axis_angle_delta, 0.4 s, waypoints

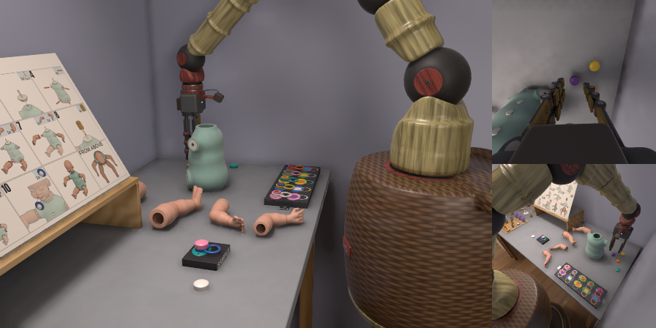R 569 -422 70, -1 1 -100, -24 -97 -1, 42. Base. Camera 460 936 437, -3 -96 -29, -100 4 -1

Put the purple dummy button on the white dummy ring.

position: -0.3 -0.1 -4.4; rotation: -0.61 -0.78 0.15 0.3
base: 0.0 0.0 0.0
